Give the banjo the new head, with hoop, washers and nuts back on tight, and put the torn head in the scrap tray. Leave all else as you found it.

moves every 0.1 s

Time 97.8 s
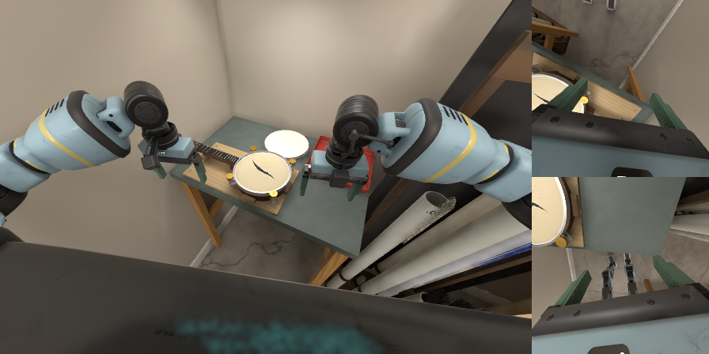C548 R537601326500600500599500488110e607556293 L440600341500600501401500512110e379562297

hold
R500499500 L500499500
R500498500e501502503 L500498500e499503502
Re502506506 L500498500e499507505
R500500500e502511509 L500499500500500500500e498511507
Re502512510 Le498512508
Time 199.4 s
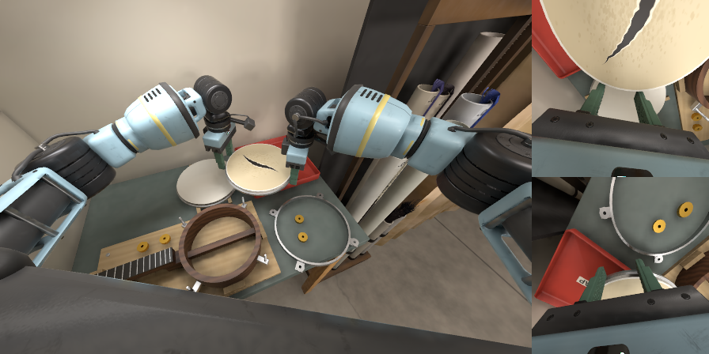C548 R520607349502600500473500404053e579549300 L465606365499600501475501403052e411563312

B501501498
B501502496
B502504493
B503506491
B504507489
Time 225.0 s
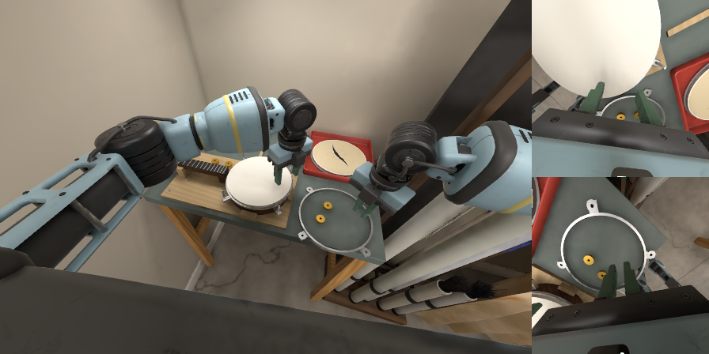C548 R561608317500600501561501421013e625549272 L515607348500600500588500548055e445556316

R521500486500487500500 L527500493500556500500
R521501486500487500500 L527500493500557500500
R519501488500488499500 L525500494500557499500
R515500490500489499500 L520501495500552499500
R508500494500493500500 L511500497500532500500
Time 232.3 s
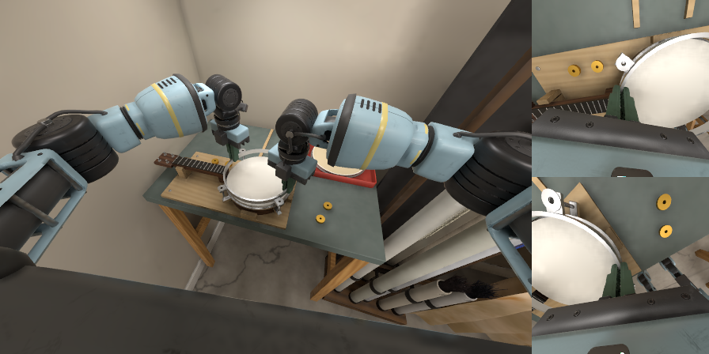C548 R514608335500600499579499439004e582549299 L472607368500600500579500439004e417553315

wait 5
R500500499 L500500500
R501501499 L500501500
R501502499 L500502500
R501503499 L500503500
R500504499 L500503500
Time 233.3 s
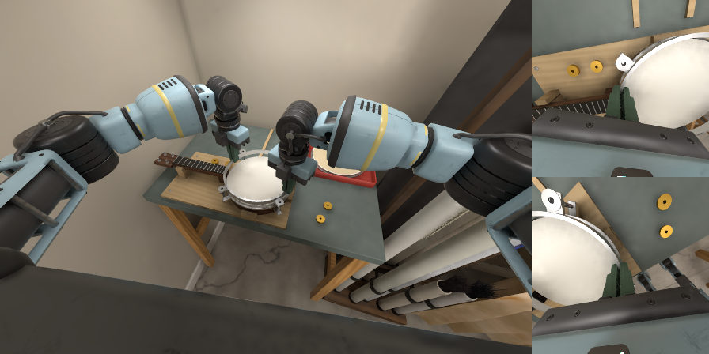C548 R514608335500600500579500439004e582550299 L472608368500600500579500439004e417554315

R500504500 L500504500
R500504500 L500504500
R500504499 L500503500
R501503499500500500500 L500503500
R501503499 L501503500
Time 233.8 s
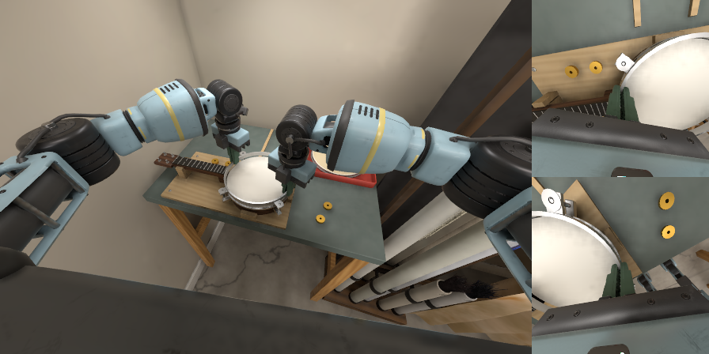C548 R514611335500600500579500439004e582551299 L472610368500600500579500439004e417555315

R501504499 L501504500
R501504499 L500504500
R500504500 L500504500
R500504500 L500504500
hold
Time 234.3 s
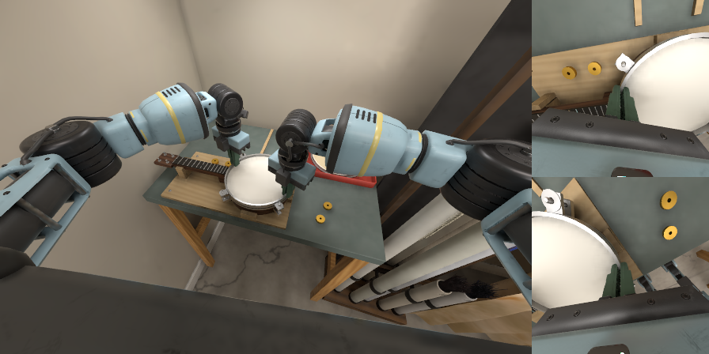C548 R514613335500600500579500439004e582552299 L472612368500600500580500439004e417556315

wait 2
L500500500
R500499499500499500516 L500499500500499500517
hold
R500499500500500500500
hold
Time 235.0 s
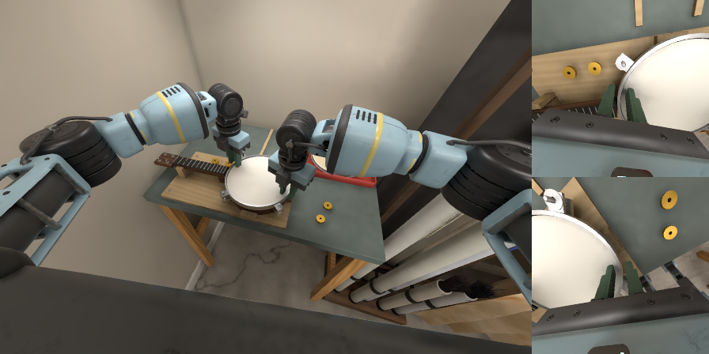C548 R514613335500600500580500439020e582552299 L472612368500600500580500440021e417556315

R500499500 L500499500
R500493500 L500492500
R502486499500497500525 L499485501500496500524
R513484494500481500500 L490484507500476500500
R527486488500464500500 L479487514500453500500e493493500
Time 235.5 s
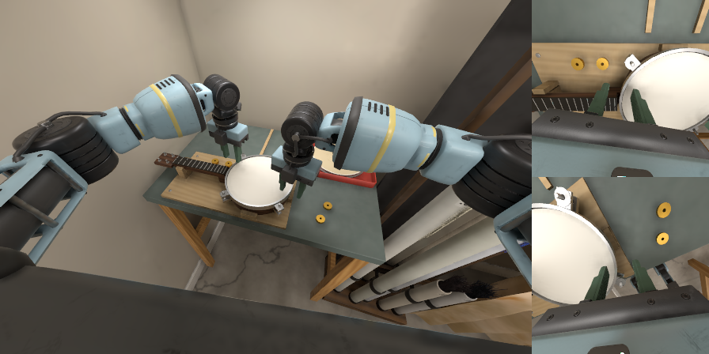C548 R516608334500600500586500450042e585550298 L470607369500600500588500453039e416554315

R539492484500456500500 L469492520500443500500e492494499
R545499481500454500500 L464498524500442501500e494498498
R544509481500454499500 L462505525501441501500e497501499
R538521483500454499500 L466514522500441501500e500506500
R522529491500454500500 L478522515500441500500e502510500
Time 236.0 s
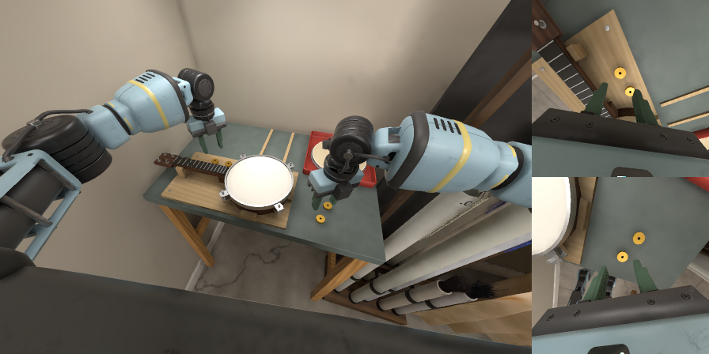C548 R539612324500600500592500540045e606549288 L450608382500600500575500566045e414553314

R507535496499458499500 L491529506500445501500e504514499
R500522500500474499500 L498519502501466501500
R500508500500490500500
hold
R500500500
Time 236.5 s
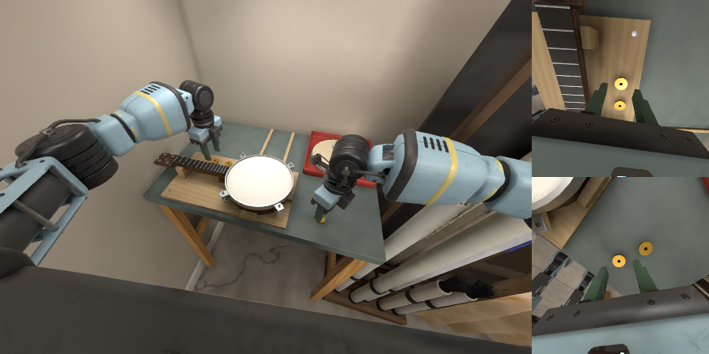C548 R540620324500600500574500567045e607554287 L449615383500600500542500591045e415557314

L501500500500500500500
hold
L500500500
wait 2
R499508499500501500500 L500510500500476500500
R498517498 L501519501500455500500
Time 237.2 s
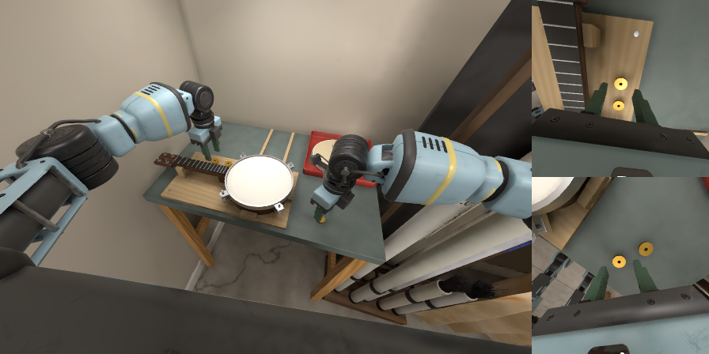C548 R540620324500600500574500567045e607554287 L449615383500600500538500592045e415558314

R499521499 L501521500500466501500
R500517501 L500517500
R500511500 L500511500500498500500
R499506499500500500473 L500506500500500499473
R499502500
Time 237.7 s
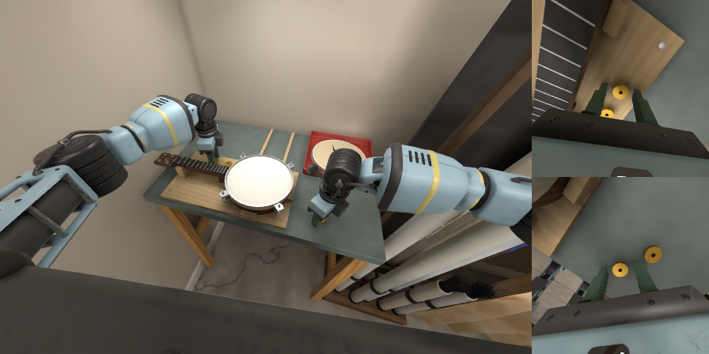C548 R539629323500600500575500566041e606558287 L449624383500600500499500600038e417562313

R500501500
hold
L500500500
hold
R500500500500500500491 L500500500500500500490
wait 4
R500493500 L500493500
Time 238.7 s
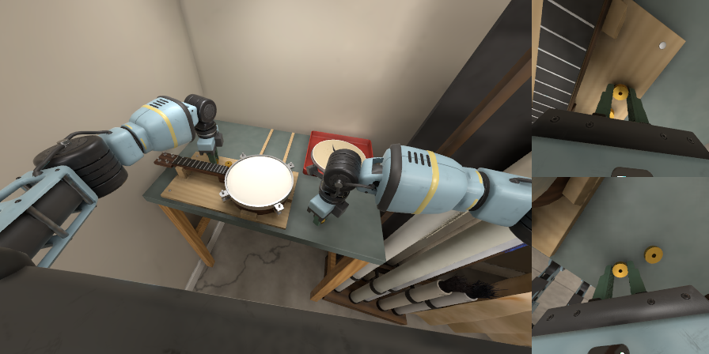C548 R539629323500600500575500566024e606559287 L449625383500600500499500600024e417563313

R500485500 L500486500500496501500
R500476500500497500500 L500481500500476501500e498489501
R500469500500494500500 L500480500500455500500e497489501
R499461500500493500500 L500474501500446500500e497488501
R496460500500493500500 L501471500500444500500
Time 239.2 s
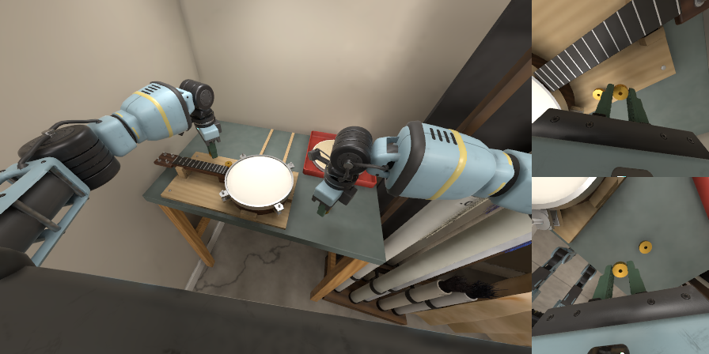C548 R539615323500600500570500572024e607551288 L449615383500600500446500584024e415558314

R482469503500494500500 L508471499500445500500
R468483504500494500500e474489516 L515477499500446501500
R460494506500493500500 L523488499500446501500
R458499507500493500500 L528497499500446500500
R457502506500494500500 L531502497500446500500e519502504
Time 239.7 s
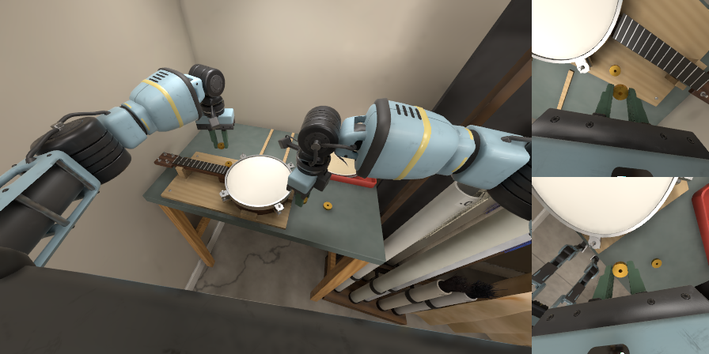C548 R523606326500600500560500580024e594547295 L459605382500600500400500498024e421555316

R457502506500494500500 L531501497500446500500e520500503
R460502505500493501500 L527501498501445500500e519501503
R463501505501493501500 L523502498501445500500e517502502
R475502504501496500500 L515503498500460500500
R490500502 L506500500500483500500
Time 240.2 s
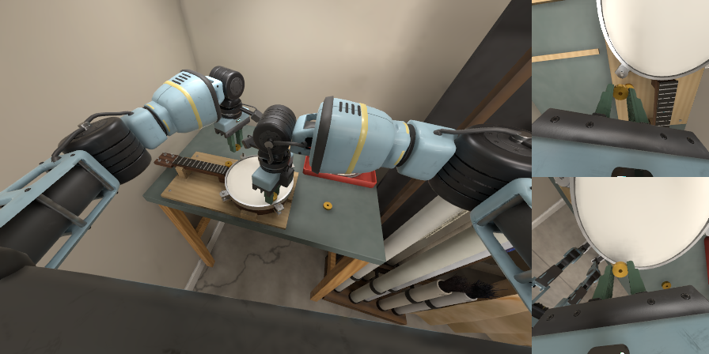C548 R503607328500600500551500586024e575548300 L472606381500600500443500418024e430556317

hold
hold
L500499500500500500500
hold
hold
hold
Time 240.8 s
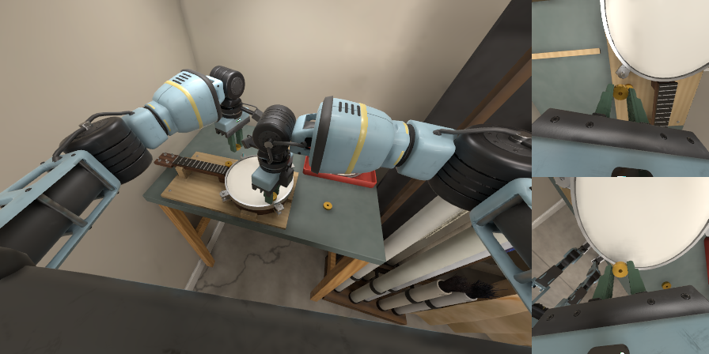C548 R503607328500600500551500586024e575548301 L472606382500600500446500416024e431556317

hold
R502500499 L502500499
R510501493 L510501494
R517502488499500501500 L517502489500500501500
R513503491 L514503491
R505504497 L505504497
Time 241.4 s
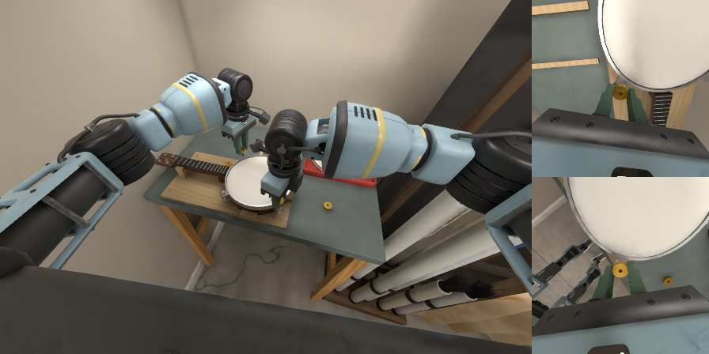C548 R507608325499600500551501586024e581548299 L477607379499600500446500416024e432557317

R500504500 L499504500
R499504501 L499504501
R500505501 L500505500
R500507500 L501507499
R500507500 L500507500
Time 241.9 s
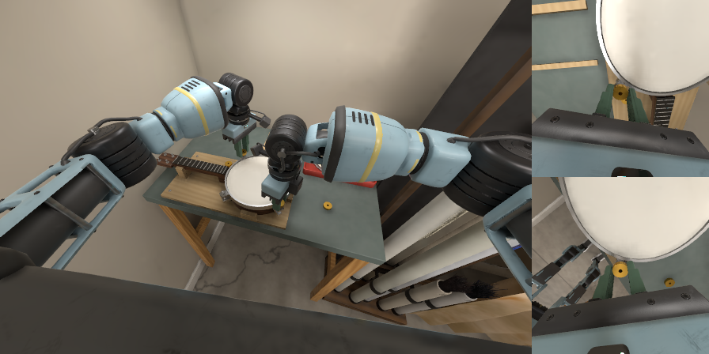C548 R508611325499600499551501586024e581550299 L477609378499600500446500416024e432558316

R500506500500504499500 L500506500500503500500
R500503500500524500500 L500503500500519500500
R500503500500546500500 L500503500499537500500
R500503500500556500500 L500503500499546500500
R500503500500559500500 L500503500500547499500e497497501
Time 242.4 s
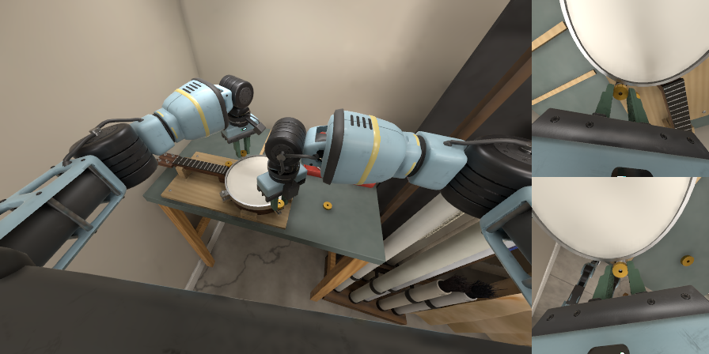C548 R508611325500600500589500545024e581551299 L477610379499600500414500448024e432558317

R500503500500559500500 L500503500499547499500
R500503500500559501500 L500503500499548500500
R500503500500559501500e500501500 L500503500500548500500
R500503500500559500500 L500503500500547500500
R500503500500559501500 L500502500499547500500
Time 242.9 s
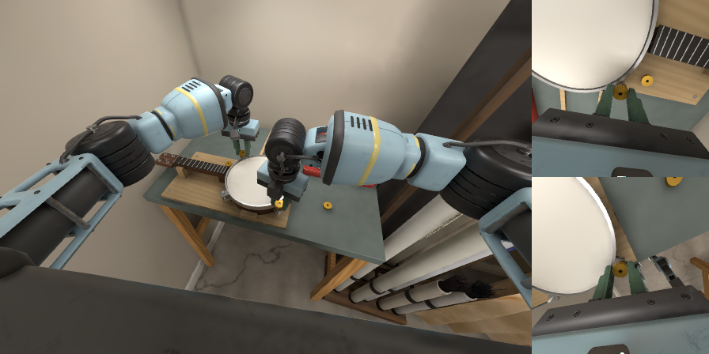C548 R508612325500600501581500441024e581552299 L477610379500600501406500533024e432557317

R500502500500559501500 L500502500499548500500
R500502500500559501500 L500502500500548500500e498497501
R499502500500559501500 L499502500500547499500
R499502500500559501500 L499502500499547500500
R500502500500559501500 L499502500499547500500
